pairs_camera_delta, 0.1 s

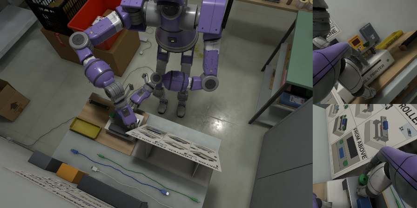R -121 98 1054, 5 44 89, 47 78 -41, 19, tips 15 23 125, 15 70 126, 7 43 74, -10 40 66. L -135 26 1156, -31 73 61, 62 -34 71, 60, tips 15 -9 124, 24 -85 126, 6 -85 125, -10 -40 66. Base. Camera 1086, -6 -45 -89

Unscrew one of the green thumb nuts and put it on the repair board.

R: position x=+0 y=+2 z=+0 rotation rx=+0.1 ry=+2.3 rz=+3.7 grip=+1 thumb thumb_x=+1 thumb_y=+0 thumb_z=+0 index index_x=+0 index_y=+0 index_z=+0 middle middle_x=+0 middle_y=+0 middle_z=+0 | L: position x=+2 y=+3 z=+6 rotation rx=+1.0 ry=+0.7 rz=-0.6 grip=-15 thumb thumb_x=+0 thumb_y=+0 thumb_z=+0 index index_x=+0 index_y=+0 index_z=+0 middle middle_x=+0 middle_y=+9 middle_z=+0 ring ring_x=+0 ring_y=+0 ring_z=+0 | base forward=+0 left=+0 turn_left=+0.0
